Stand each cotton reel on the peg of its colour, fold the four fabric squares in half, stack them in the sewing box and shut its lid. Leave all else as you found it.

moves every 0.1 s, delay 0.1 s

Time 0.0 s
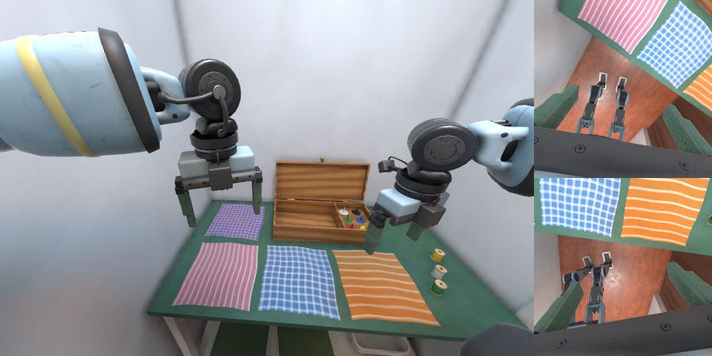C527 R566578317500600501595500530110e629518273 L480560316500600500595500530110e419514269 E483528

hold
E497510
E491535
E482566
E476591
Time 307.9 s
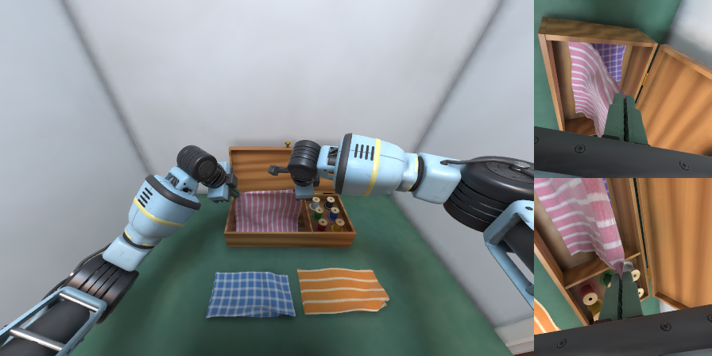C537 R529607363514589544500456590002e588551300 L472609362527586543500456590002e419599285 E500538

R501509510499500500500 L500510510499500500500
R501511509 L500510510
R500510510 L500511510499500500500
R500511510499500500500 L500511510
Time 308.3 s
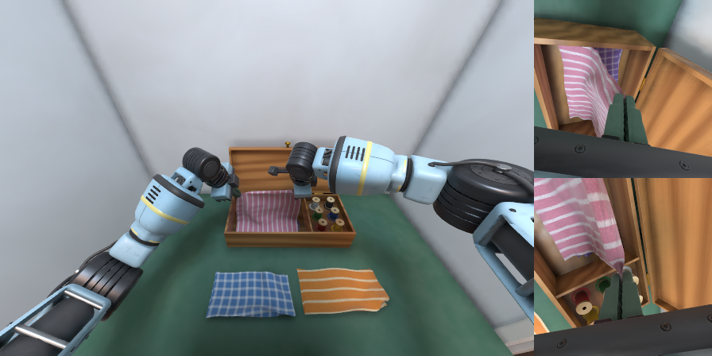C537 R530612367514589543500457590002e585553301 L473614367527587541500457590002e421599286 E500538

R500510510 L500510510499500501500
R500509510 L500510511
R500510510 L500510511
R500511510499500500500 L500510511
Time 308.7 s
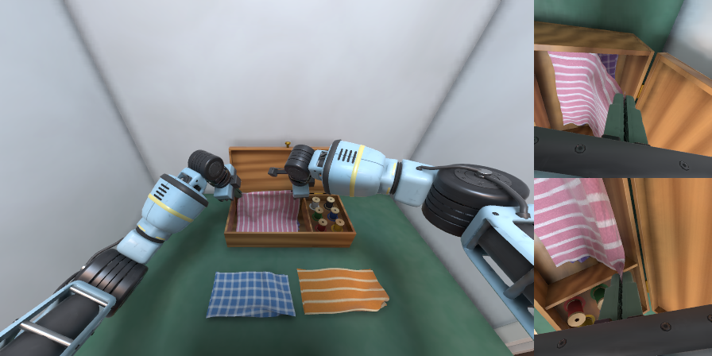C537 R530616372514590542500458591002e581556302 L473619372527588540500458591002e423597287 E500538

R500510510 L500510510499500500500
R500509511 L500510510
R500510510 L500510511
R500510510 L500510511
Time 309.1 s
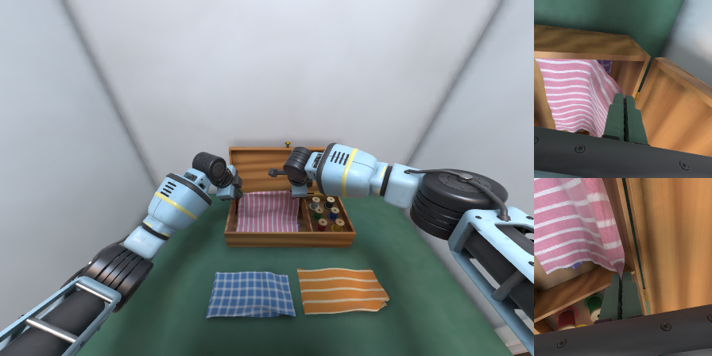C537 R529621377514590541500459591002e577559302 L473624377527588539500459591002e426596289 E500538

R501509510 L500509510
R500507508499500500500 L499508508
R500505505 L500505505
R500502502 L500502502499500500500
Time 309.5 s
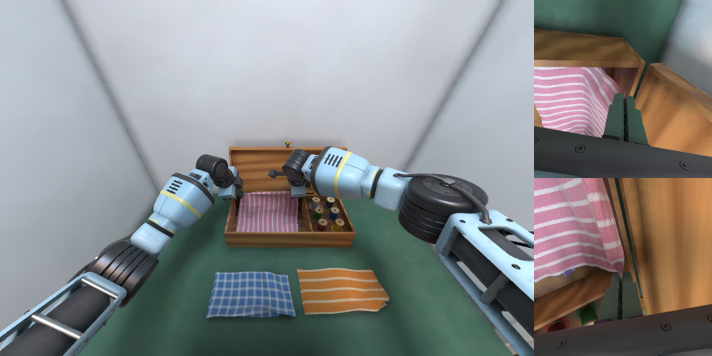C537 R530624381514591540500459591002e573561302 L472627381527588539500459591002e428595290 E500538

hold
hold
hold
hold
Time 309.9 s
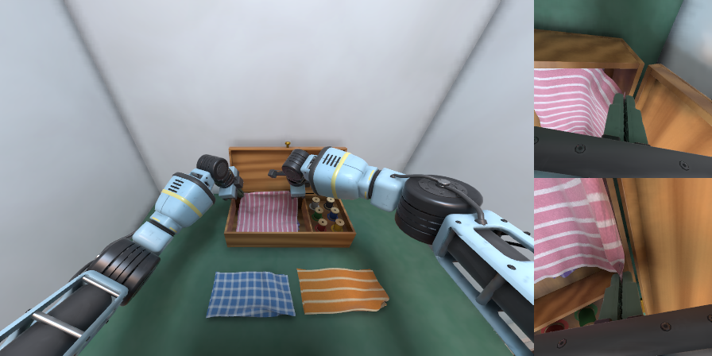C537 R530625381514591540500459591002e573561303 L473627381527588539500460592002e429594290 E500538

R500503497 L499503498
R500505494499500500500 L499505495499499500500
R500508491498499500500 L500507492498499500500
R500509490497500500500 L500508490498500501500e495504497
R501510489497500500500 L500509490498500501500
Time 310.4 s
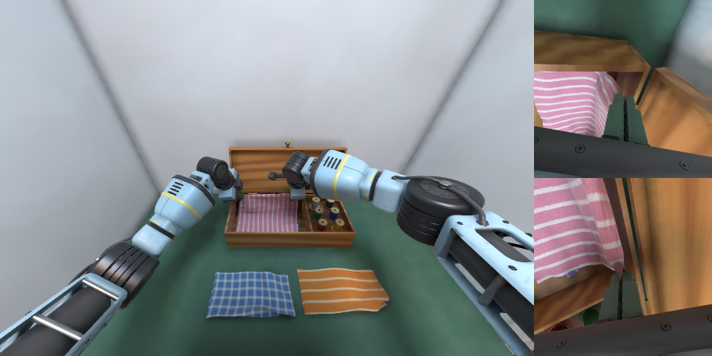C537 R530627378513591539500461592002e575563302 L473630378527589537499461592002e427596289 E500538

R500510489498500499500 L499508491497500500500
R500510489497500499500 L499508490497500500500
R500510489497500500500e503501500 L500509490497499501500
R501509489497500501500 L500509490497499501500
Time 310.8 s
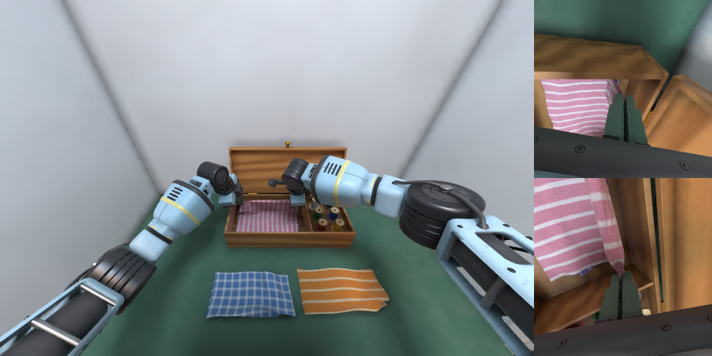C537 R529632373514593535500465594002e576564302 L472634374526590534500465594002e426599287 E500538

R501509489497500500500 L500508489497500501500
R500509489497500500500 L500508489497500501500
R500510489497500500500 L499509490497500501500
R500510489497500500500 L499509490497500500500
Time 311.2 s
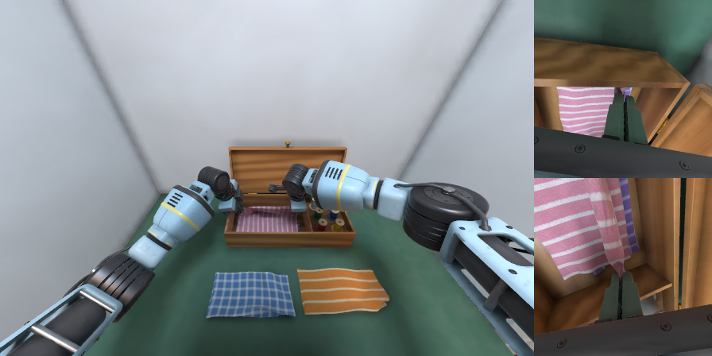C537 R530636368514594531500469595002e578566301 L473637369524592530500469595002e425601285 E500538

R500511489497500500500 L500509490497500500500
R500511489497500500500 L500509490497500501500
R500511489497500500500 L500508490497500501500
R500510490497500500500 L500509490497499501500
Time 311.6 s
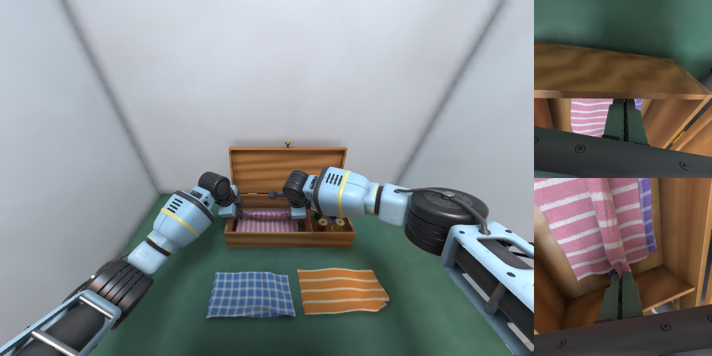C537 R530640363514595527500473596002e579568300 L473641365524594526500473596002e425603283 E500538

R500510490497500500500 L500509491497499501500
R500508492497500500500 L500507493497500501500
R500506495 L500504495
hold
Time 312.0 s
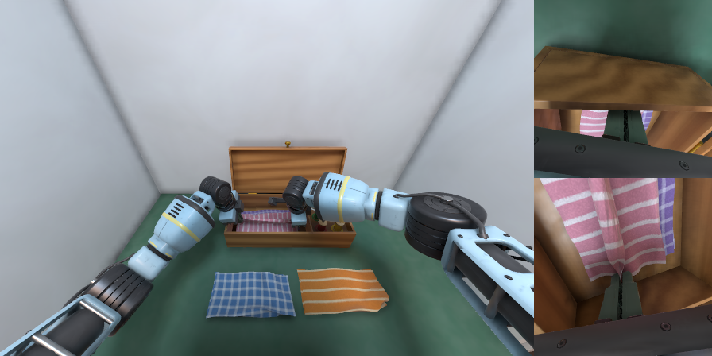C537 R530644360514596523500477597002e579570300 L473644361522595523499477597002e425605282 E500538

L499501500
hold
hold
R500500500500500500540 L500500500500500500540
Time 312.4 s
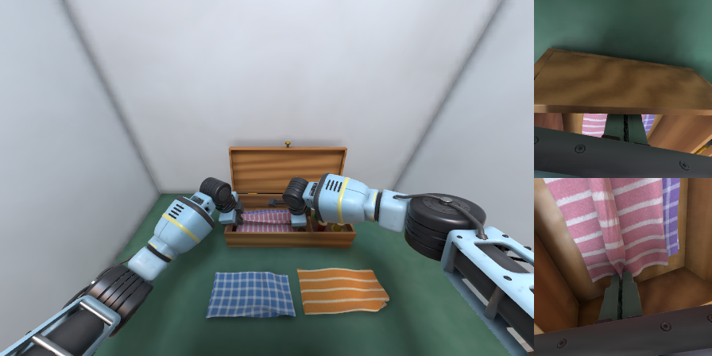C537 R530645359514596523500477597002e579570300 L472645361522595522499477597002e425605281 E500538

R500500500500500500540 L500500500500500500540
R500500500500500500540 L500500500500500500540
L500500500500500500527
hold
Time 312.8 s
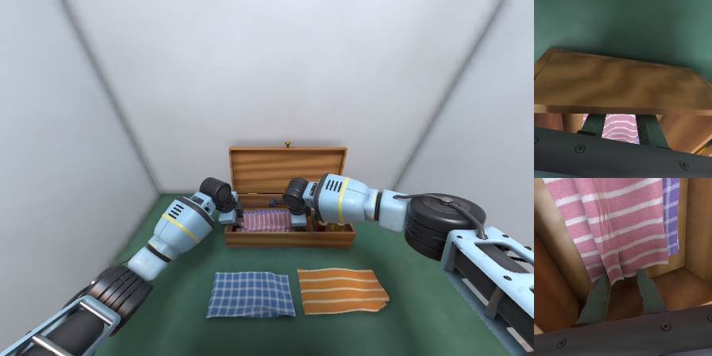C537 R530645359514596523500477597042e579570300 L472645361522595522499477597041e425605281 E500538

hold
hold
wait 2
R500497499498500501500 L500496499498500502500
R499495498496499503500 L500492498496500504500
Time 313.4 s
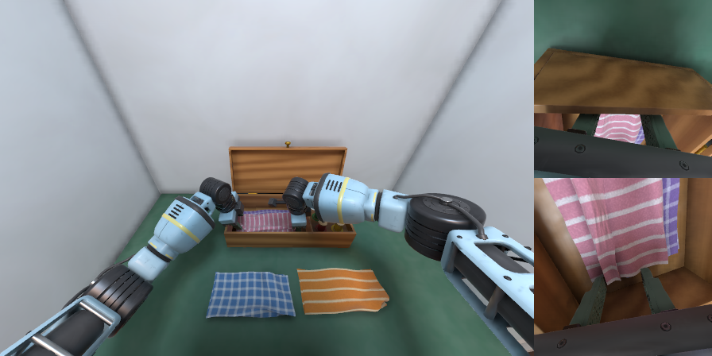C537 R530645359513597522500478597046e579570300 L472645361522595522500478597046e425605281 E500538

R499495497495499505500 L501492497494499505500
R499497495494499506500 L502497495493499507500
R499497495493499506500 L502498495493499508500
R499498496493500505500 L501499495494499508500
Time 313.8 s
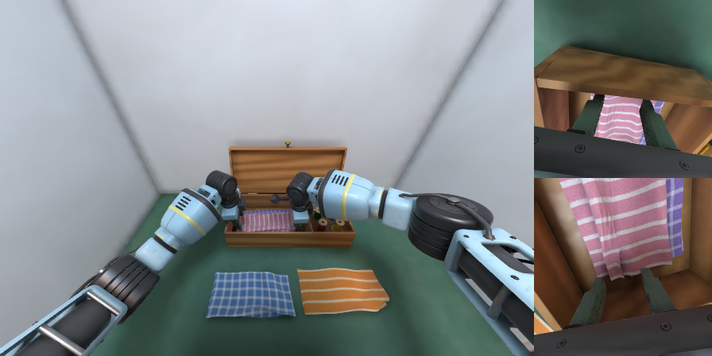C537 R529643358506599514500486599046e581570300 L473642359513598513500487599046e428601285 E500538

R499499497494500504500 L500499496495499506500
R499500497496499503500 L500500497497499504500
hold
hold
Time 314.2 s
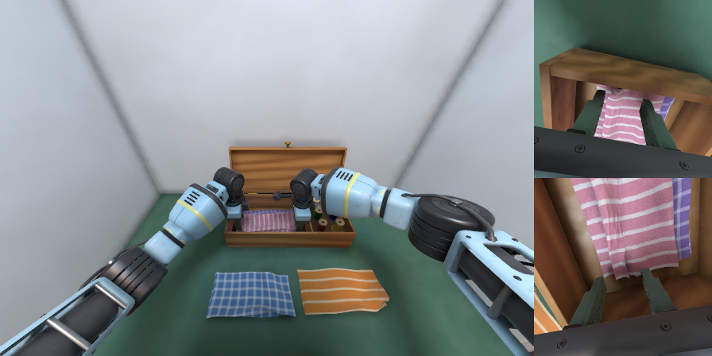C537 R529642356500600507499493600046e582570299 L473642357505600507499493600046e432598288 E500538

hold
R499499503500501500493
R500497506
R500496509500500500493
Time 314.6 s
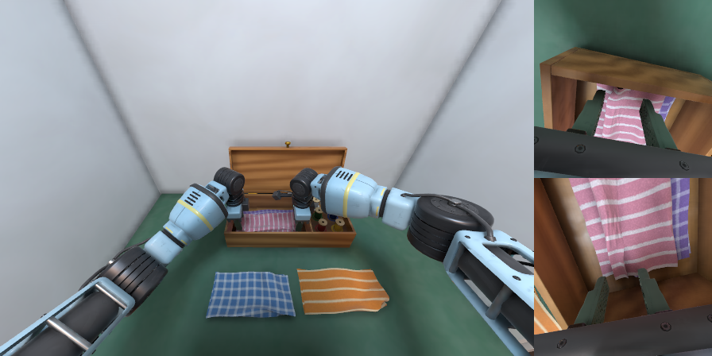C537 R528642357500600507500493600039e581570299 L473642357505600507499493600046e432598288 E500538

R500497512
R500500513500500500493
R500502512
R500507508500501500493
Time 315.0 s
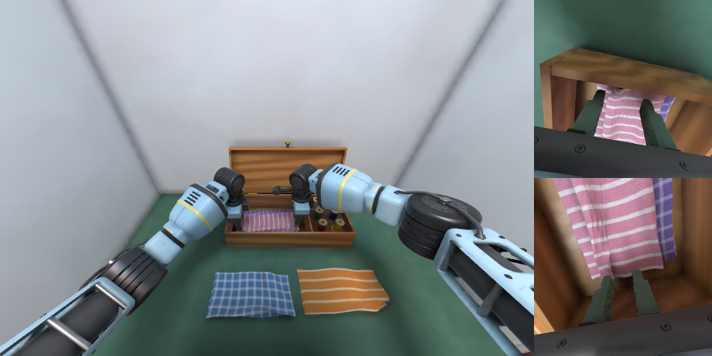C537 R529641363500600507500493600025e576570300 L473642357505600507499493600046e432598288 E500538

R499510503
R500509501501500500493e497501500
R500506501
R500502501500500500496
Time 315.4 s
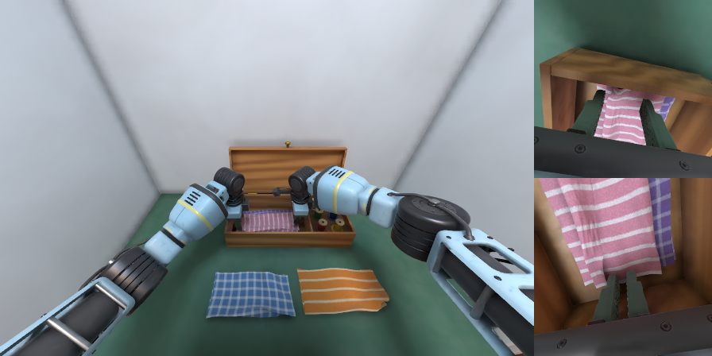C537 R528645364500600507500493600011e574571300 L473642358505600507499493600046e432598288 E500538

R500502499
R500500500500500500497
hold
hold
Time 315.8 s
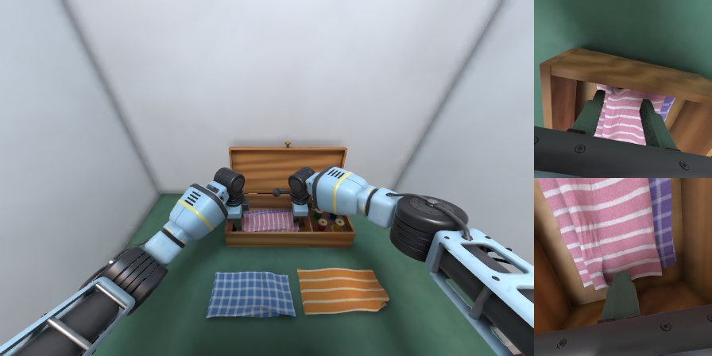C537 R528645364500600507500493600000e573572300 L473642358505600507499493600046e432598288 E500538

R501500497
R501501493500499500500
R501501489
R500501487
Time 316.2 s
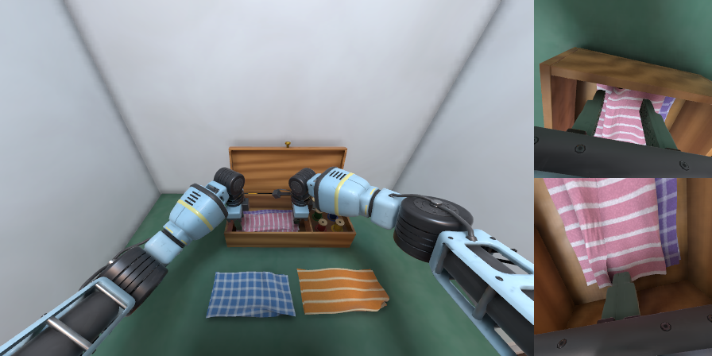C537 R529646362500600507500493600000e575572300 L473642358505600507499493600046e432598288 E500538

R500500487
R500500487
R500500486
R500500486
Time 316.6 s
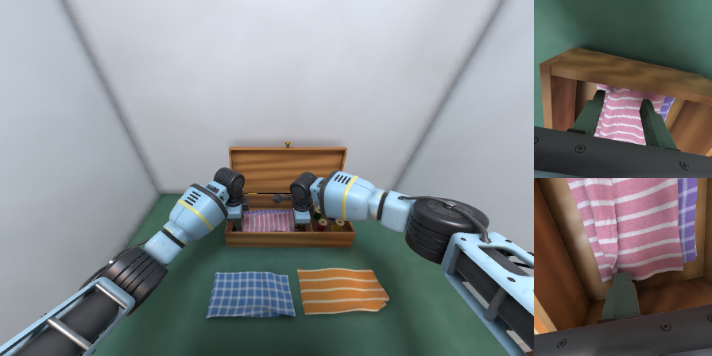C537 R529646356500600507500493600000e581572299 L473642358505600507499493600046e432598288 E500538

R499500490
R499500494
hold
R500500499
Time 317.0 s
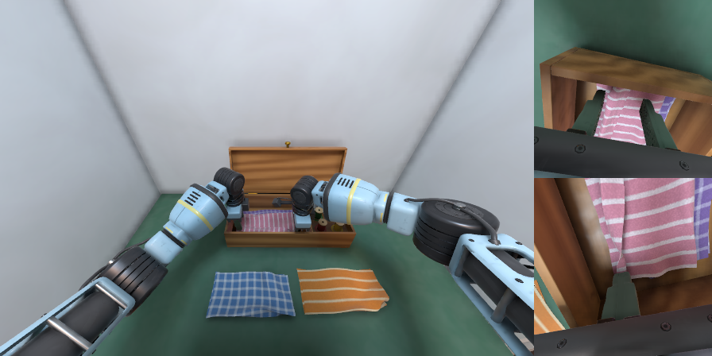C537 R528646352500600507500493600000e584572298 L473642358505600507499493600046e432598288 E500538

hold
hold
L500490499500502500493
L500479498501504500500
L499470498503507501493e490492504
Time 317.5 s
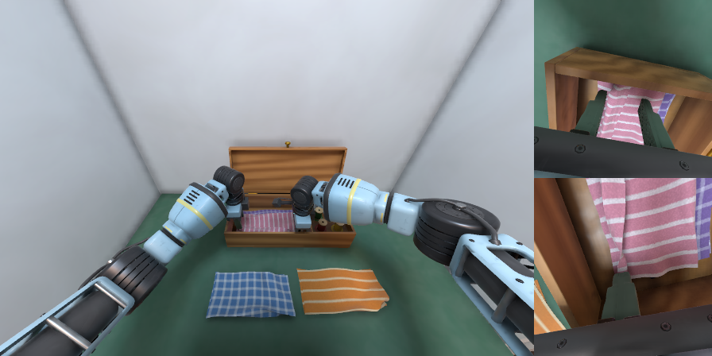C537 R529646352500600507500493600000e584572298 L473638357506600508502492600039e431597288 E500538

L498467496503509501495
L497469496504510501500
L497474494505512502500
L496478493506513503500
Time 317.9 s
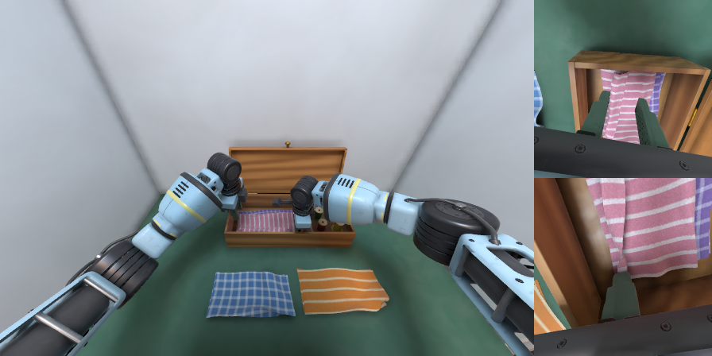C537 R529646352500600507500493600000e584572298 L472624355505599514518486597034e426595289 E500538

L495480492506513502500
L494483491505512502500
L494487490505511502500e480495498
L495493491504509502500e480493499
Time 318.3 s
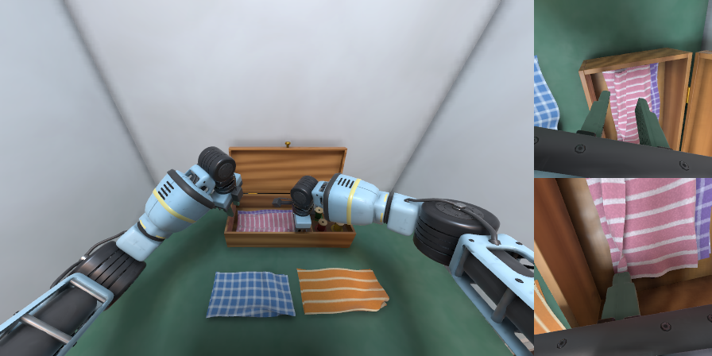C537 R529646352500600507500493600000e584572298 L470617351505597522537478590034e419594288 E500538

L496496494502506501500e485495499
L498499497501503500500
hold
hold
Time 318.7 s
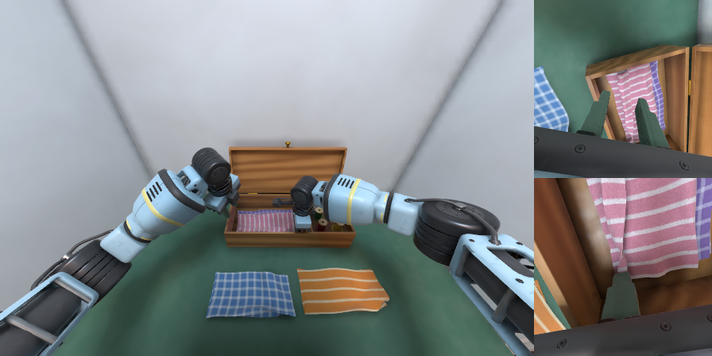C537 R529646352500600507500493600000e584572298 L469615349505597524542476587034e415592288 E500538

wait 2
L500501499500502501500
L500501497500505501500
L499502495500508502500
L499504493500512503500
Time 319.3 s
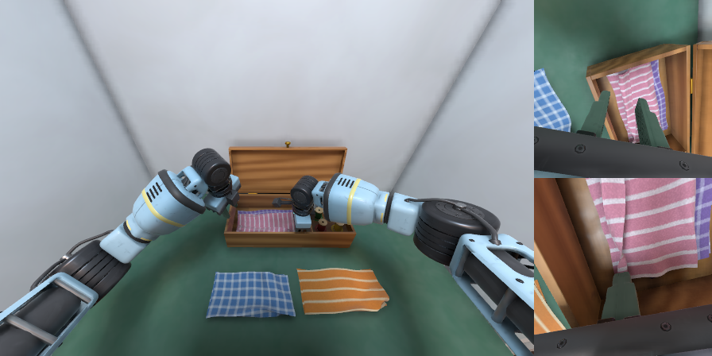C537 R529646352500600507500493600000e584572298 L469616349505597524546477586034e414593288 E500538

L499504491500516504500
L499505489500519505500
L499506487500521505500e494504495
L498508485500524506500e493506493
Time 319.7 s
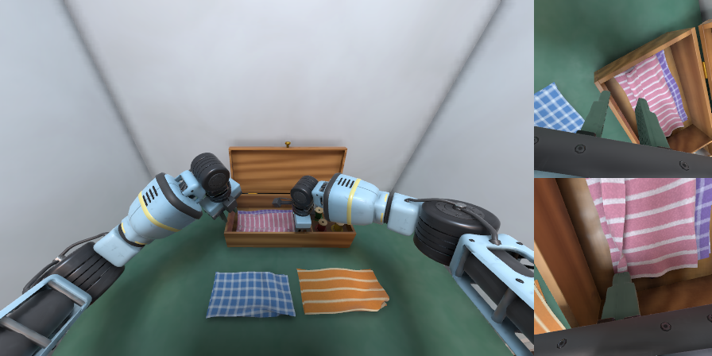C537 R529646352500600507500493600000e584572298 L468618344504597523569481570034e411593286 E500538

L498508483500527507500e491504493
L498509480500529507500e489503493
L498510478499531507500e488504492
L497511476498533507500e488504492
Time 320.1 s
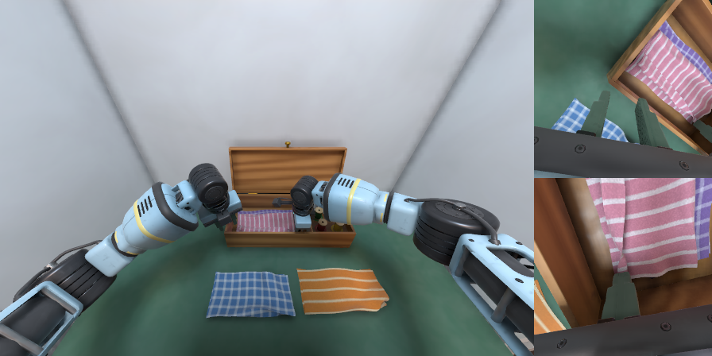C537 R529646352500600507500493600000e584572298 L468621337504598522591488541034e408595284 E500538

L497510475498534507500e488503492
L496511473498536507500e487503491
L496510472498536507500e487503491
L496510471498536506500e488502490
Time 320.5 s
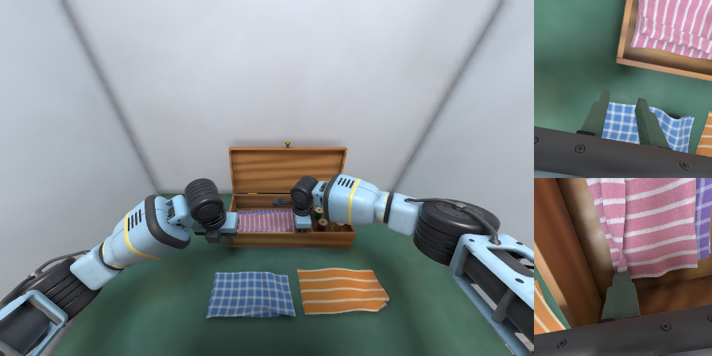C537 R529646352500600507500493600000e584572298 L466626324503599517598500482034e401596279 E500538

L496510471497536506500e488502490
L495510470497535505500e489501491
L495510470496534505500e489502491
R500500500 L495508471496533504500e490501492
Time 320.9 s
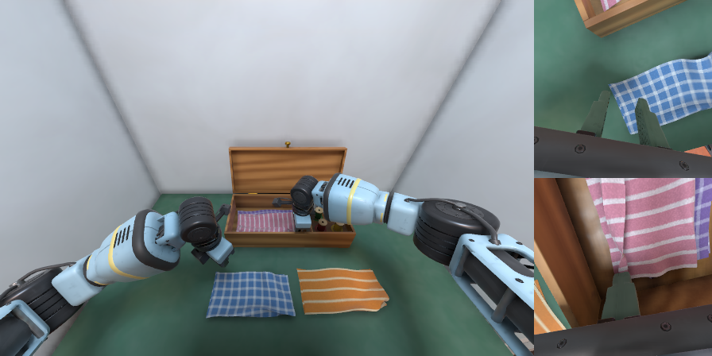C537 R529646352500600507500493600000e584572298 L464631311502599511575506434034e395597274 E500538

L495507473496531503500e490500492
L495507474496528503500e491501492
L495505476497526502500e492500493
L495504478497523502500e492500493
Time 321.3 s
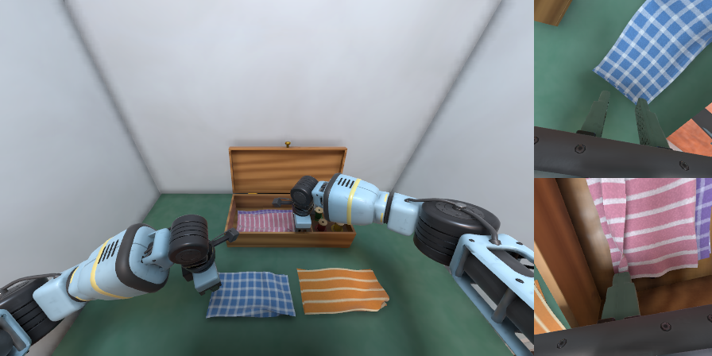C537 R529646352500600507500493600000e584572298 L462634299501600505537505407034e391597271 E500538

L496503480497520501500e494500494
L497502484497517501500e495500495
L497503487498514501500
L498502490499510500500
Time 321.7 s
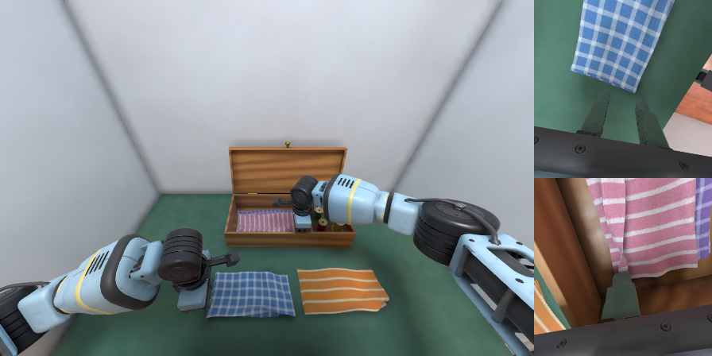C537 R529646352500600507500493600000e584572298 L461635292500600501511501401034e389598269 E500538

L499501494499506500500
hold
hold
R499500500 L500500500
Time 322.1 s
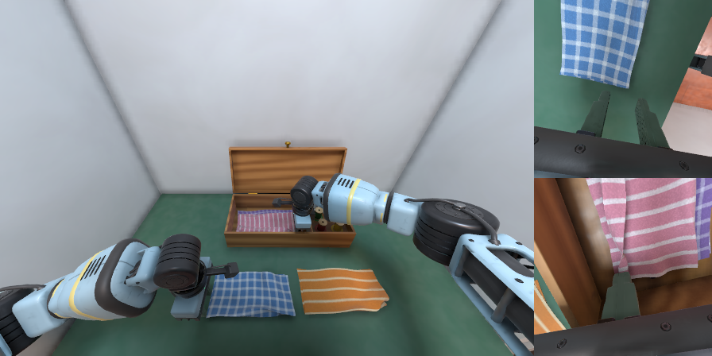C537 R529646352500600507500493600000e584572298 L460636289500600500500500400034e388597268 E500538

R497500500
R493500501501499500500
R490501501
R488501501500498500500
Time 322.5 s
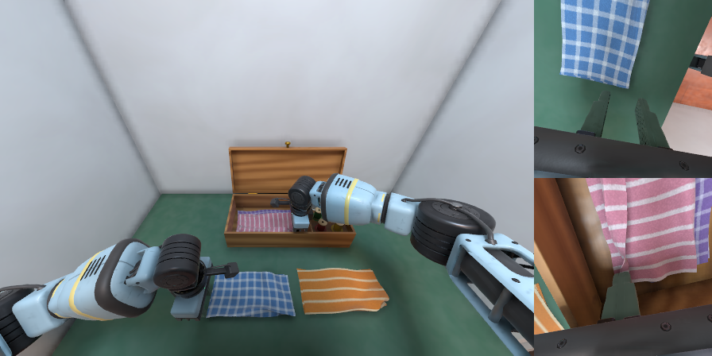C537 R526646352500600508499492600000e583572299 L460636289500600500500500400034e388597268 E500538

R487501501
R487501501500498500500
R487501501
R487500500500499500500
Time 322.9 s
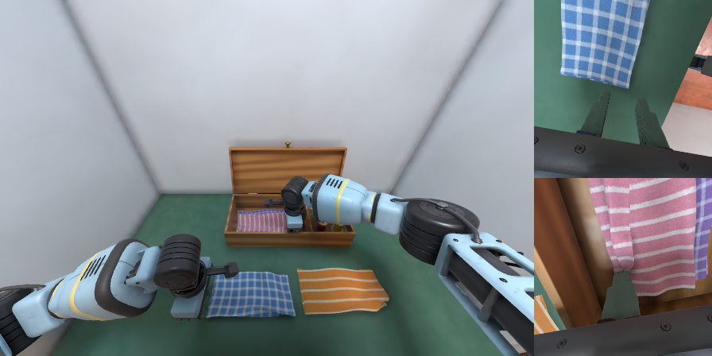C537 R520646353500600507496493600000e577573300 L460636289500600500500500400034e388597268 E500538

R487500500500499500500e490497503
R487500500e489497503
R488500501500499500500
R487499501500498500500
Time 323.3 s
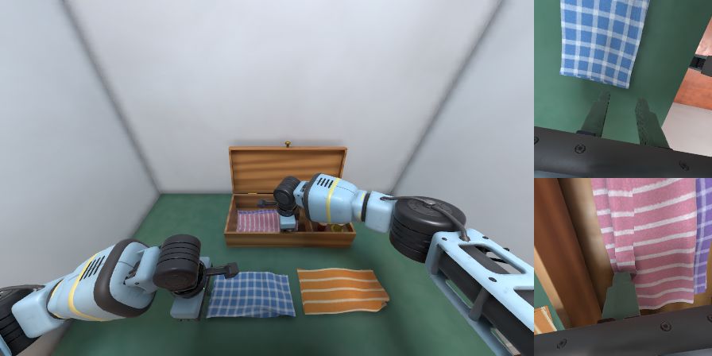C537 R515646352500600507495493600000e573572300 L460636289500600500500500400034e388597268 E500538

R487501500500498501500
R486500500
R486500500500499502500
R486501500500499502500
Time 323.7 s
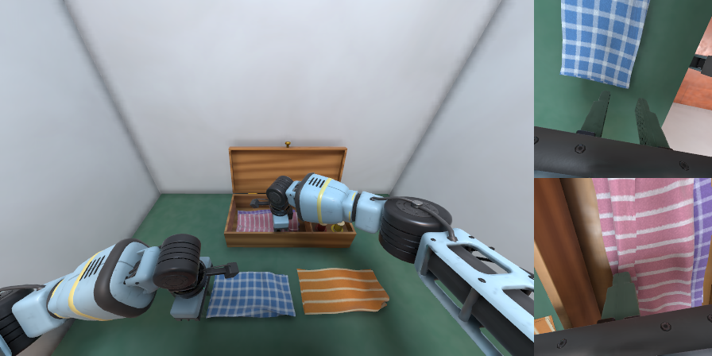C537 R508646353498600507492493599000e567573301 L460636289500600500500500400034e388597268 E500538

R487501500500500502500
R487500500501500502500
R491500500501499502500
R494500500
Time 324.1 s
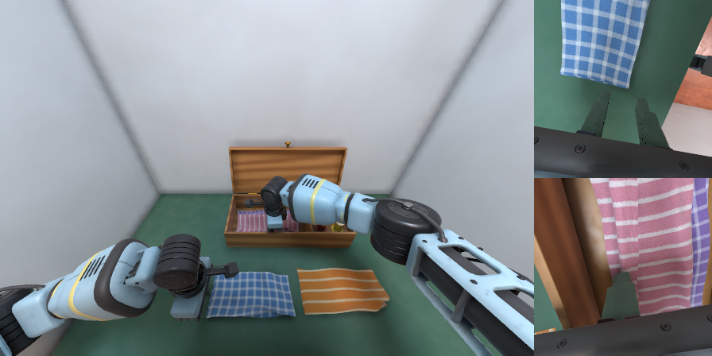C537 R503646353495600508491492599000e564574300 L460636289500600500500500400034e388597268 E500538

R496500500
hold
R500500500
hold
R501499500
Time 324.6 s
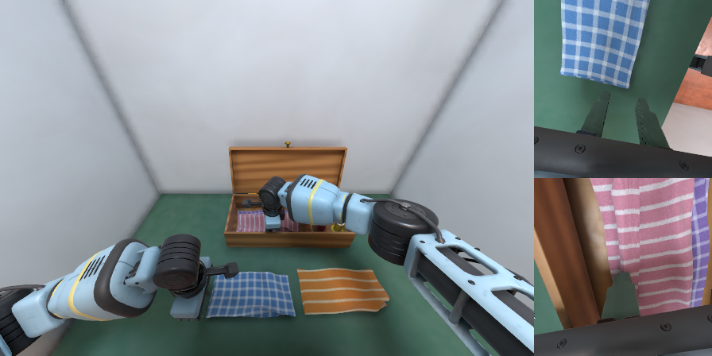C537 R502646352495600508491492599000e563574300 L460636289500600500500500400034e388597268 E500538

R501493501499498499500
R502487502499496498500
R505486503500494498500
R509488504500492498500
